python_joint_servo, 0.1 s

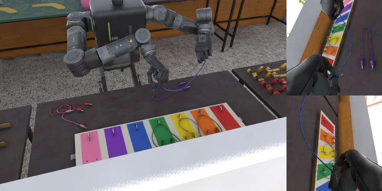R joints 90 8 -75 102 37 -91 23, 527 67 144, 43 -34 -84, 64 77 1, 1, tips 18 34 107, 19 55 108, 7 45 62, -10 43 56, -22 42 51. L joints 26 64 13 131 73 -93 -4, 406 346 152, 14 22 -96, -82 58 1, 1, tips 18 -35 106, 19 -56 108, 6 -45 63, -10 -43 56, -22 -42 51. Torso joints 191. Base. Camera 1253 -183 748, -74 19 -65, 26 96 -1
right.servo_j([1.564, 0.131, -1.302, 1.777, 0.644, -1.594, 0.404])
right.gripper.move(0.001)
right.move_thumb(0.018, 0.034, 0.107)
right.move_index(0.019, 0.055, 0.108)
right.move_middle(0.007, 0.045, 0.062)
right.move_ring(-0.010, 0.043, 0.056)
right.move_little(-0.022, 0.042, 0.051)
left.servo_j([0.448, 1.120, 0.218, 2.293, 1.282, -1.622, -0.075])
left.gripper.move(0.001)
left.move_thumb(0.018, -0.035, 0.106)
left.move_index(0.019, -0.056, 0.108)
left.move_middle(0.006, -0.045, 0.063)
left.move_ring(-0.010, -0.043, 0.056)
left.move_little(-0.022, -0.042, 0.051)
torso.move(0.191)
base.move(0.000, 0.000, 0.000)

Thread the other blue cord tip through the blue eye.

right.servo_j([1.564, 0.135, -1.301, 1.781, 0.645, -1.595, 0.404])
right.gripper.move(0.000)
right.move_thumb(0.018, 0.041, 0.103)
right.move_index(0.020, 0.049, 0.105)
right.move_ring(-0.010, 0.044, 0.055)
right.move_little(-0.021, 0.041, 0.051)
left.servo_j([0.454, 1.121, 0.212, 2.296, 1.282, -1.623, -0.070])
left.move_thumb(0.018, -0.041, 0.103)
left.move_index(0.020, -0.050, 0.105)
left.move_little(-0.021, -0.042, 0.051)
base.move(0.000, 0.001, 0.000)
